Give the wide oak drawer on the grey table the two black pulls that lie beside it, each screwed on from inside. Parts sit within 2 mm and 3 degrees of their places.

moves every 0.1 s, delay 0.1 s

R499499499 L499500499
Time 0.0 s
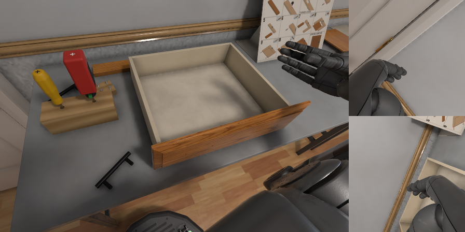C554 R567545328406489531525535590096t515488623i521606624m504606625r487607622l472604602e587618279 L397542311546500589589501454096t515512623i521394624m504394625r487393622l472396602e412615228 E470546

E510501
E536502
E570503
L499499500 E600505
E614505
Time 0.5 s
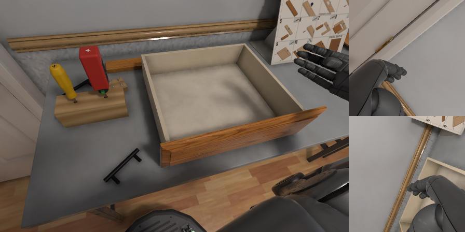C555 R581545316412489545539535585096t515488623i521606624m504606625r487607622l472604602e594618264 L411541326560500580580501440096t515512623i521394624m504394625r487393622l472396602e412615242 E479547

E607505
E580504
hold
hold
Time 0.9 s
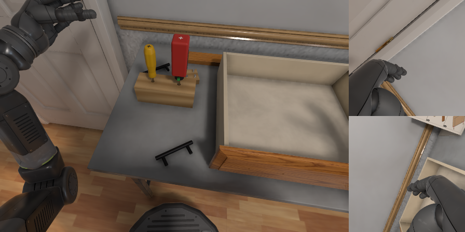C557 R609544276437489577570535562096t515488623i521606624m504606625r487607622l472604602e600617224 L457541353587500550550501413096t515512623i521394624m504394625r487393622l472396602e425614276 E502548

hold
hold
hold
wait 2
R499497500e500498495 L499497499
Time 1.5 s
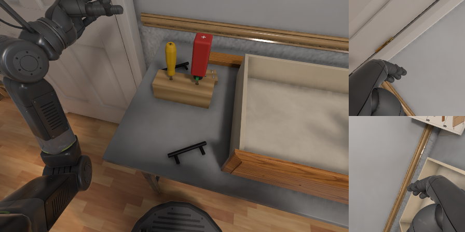C557 R611544272440489580573535559096t515488623i521606624m504606625r487607622l472604602e599617219 L462541355589500546546501411096t515512623i521394624m504394625r487393622l472396602e427614279 E505548

R499490499e498492484 L499490498e501491498
R499482498501500500500e497483475 L499480498501500500500e502482496
R499473497e498475472 L499472498e502474496
R499469498e502469473 L499468498e502470498
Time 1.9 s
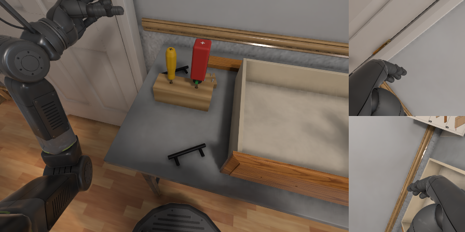C556 R611544274440488579572535560096t515488623i521606624m504606625r487607622l472604602e599618217 L462540356589499546546502411096t515512623i521394624m504394625r487393622l472396602e427615281 E505548

R499471500e502470478 L499471499e502471497
R500473501e501472482 L499474501e502472496
R500476501e498474486 L499478502e502475493
R499476501e498474486 L499478502e502474493
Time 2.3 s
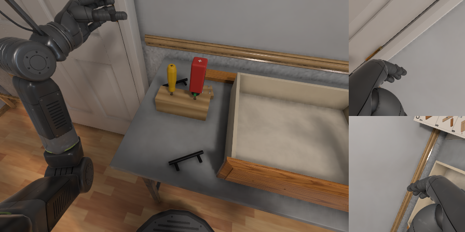C553 R612544279440488579572534560096t515488623i521606624m504606625r487607622l472604602e600616213 L463540362589499546546502411096t515512623i521394624m504394625r487393622l472396602e428614286 E505548

R499477501e497474487 L499478501e503475493
R499476501e498473486 L499478501e503475494
R499478501e498473485 L499479501e503475493
R499483502499500500500e494476484 L499485502499500500500e502479491
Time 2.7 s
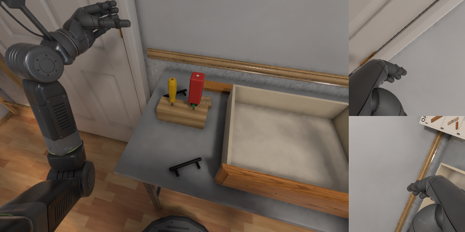C551 R612546283440488579573534560096t515488623i521606624m504606625r487607622l472604602e600618213 L463542366589499546546501411096t515512623i521394624m504394625r487393622l472396602e430615288 E505548

R499491502e494484486 Le502487492
Re497492491 L499499502
hold
hold
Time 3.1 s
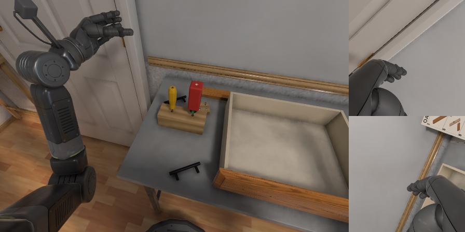C550 R612549286440489579572535559096t515488623i521606624m504606625r487607622l472604602e598617210 L464545369589500546546501411096t515512623i521394624m504394625r487393622l472396602e431616287 E505548

hold
hold
B497500501
B487498503
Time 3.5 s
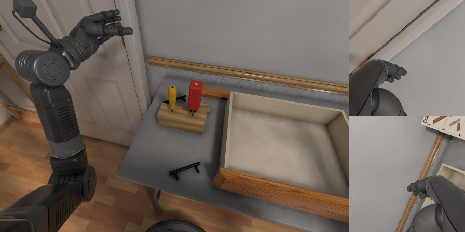C550 R612549286440489579572535559096t515488623i521606624m504606625r487607622l472604602e599617209 L464545369589500546546501411096t515512623i521394624m504394625r487393622l472396602e430616287 E505548

B474497506
B465496508
B466496508
B477497505
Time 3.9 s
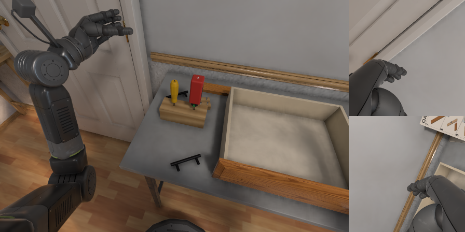C550 R612548285440488579572535559096t515488623i521606624m504606625r487607622l472604602e599617210 L464544368589499546546501411096t515512623i521394624m504394625r487393622l472396602e431616288 E505548

hold
R499501511
hold
hold
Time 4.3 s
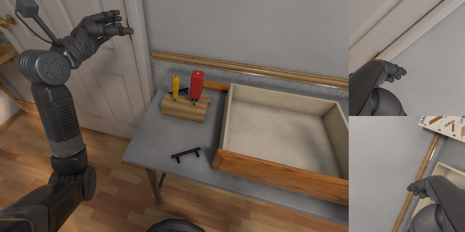C550 R612549287440489579572535559096t515488623i521606624m504606625r487607622l472604602e599617209 L464546369589500546546500411096t515512623i521394624m504394625r487393622l472396602e431615287 E505548

hold
hold
hold
hold
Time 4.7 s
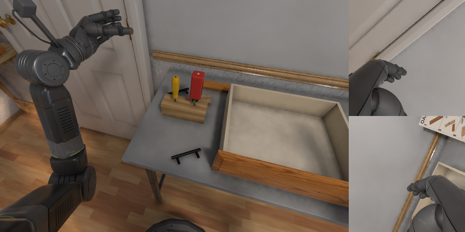C550 R612549286440489579572535559096t515488623i521606624m504606625r487607622l472604602e599617210 L464545369589500546546501411096t515512623i521394624m504394625r487393622l472396602e430616288 E505548

hold
hold
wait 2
L499499501
L499497504501498501500
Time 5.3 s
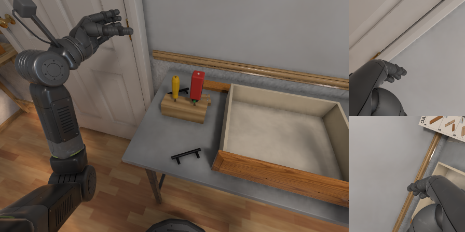C550 R612549286440489579572535559096t515488623i521606624m504606625r487607622l472604602e599617210 L464545369589500546546501411096t515512623i521394624m504394625r487393622l472396602e430616287 E505548

L499493508503496502500e498496504
L499488511506494503500e495494506
L499484514508492504500e493492508
L499480516510490505500e493490510
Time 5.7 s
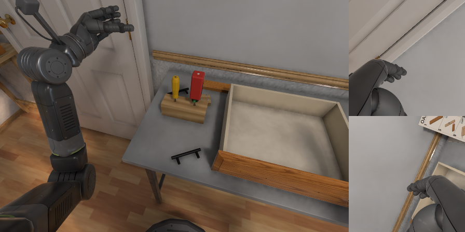C550 R612549286440489579572535559096t515488623i521606624m504606625r487607622l472604602e599617210 L464543371587500549549505413096t515512623i521394624m504394625r487393622l472396602e430614289 E505548

L501475517513488507500e493488512
L503470516516487509500e491486514
L505466514519486511500e490484515
L509461510522487513500e489481515
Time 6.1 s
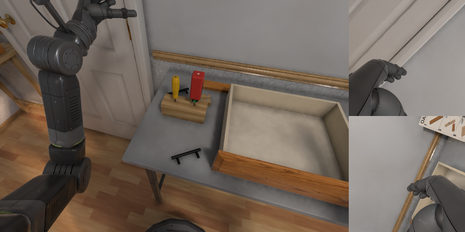C550 R612549286440489579572535559096t515488623i521606624m504606625r487607622l472604602e599617210 L464534377579499561559523423096t515512623i521394624m504394625r487393622l472396602e427610293 E505548

L514459506525488515500e489479515
L521458500528489518500e488478515
L529461495530490521500e487477515
L537465490532492525500e486475515
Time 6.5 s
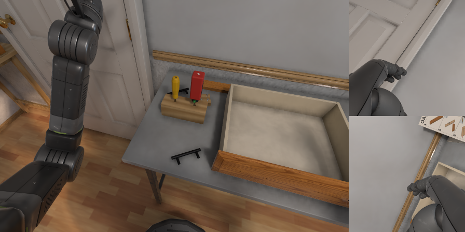C550 R612549286440489579572535559096t515488623i521606624m504606625r487607622l472604602e599617210 L470517380568491572561561449096t515512623i521394624m504394625r487393622l472396602e421600300 E505548

L544473486532495528500e486474513
L550483484532496533500e485473512
L554496484531498536500e485472511
L554511486528499539500e484473509
